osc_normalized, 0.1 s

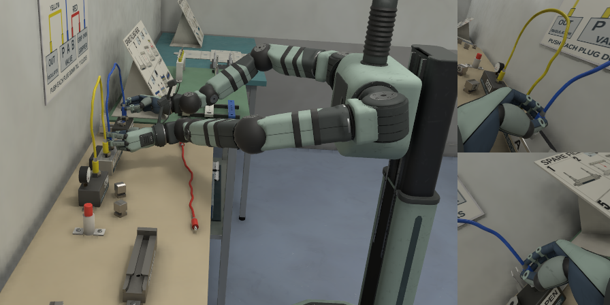R 728 -253 85, 78 61 -16, 61 -79 -2, 8, tips 15 29 104, 21 48 105, 5 51 106, -8 36 47. L 726 -6 83, 92 -35 -18, -36 -93 1, 8, tips 15 -28 104, 22 -47 106, 6 -50 105, -8 -36 47. Base. Camera 452 1344 621, -3 -92 -39, -100 1 7

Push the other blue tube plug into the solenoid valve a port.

[0.001, 0.000, -0.007, 0.000, 0.000, 0.000, 1.00, 0.000, 0.000, 0.000, 0.000, 0.000, 0.000, 0.000, 0.000, 0.000, 0.000, 0.000, 0.000, 0.002, 0.001, -0.007, 0.000, 0.000, 0.000, 1.00, 0.000, 0.000, 0.000, 0.000, 0.000, 0.000, 0.000, 0.000, 0.000, 0.000, 0.000, 0.000, 0.000, 0.000, 0.000]
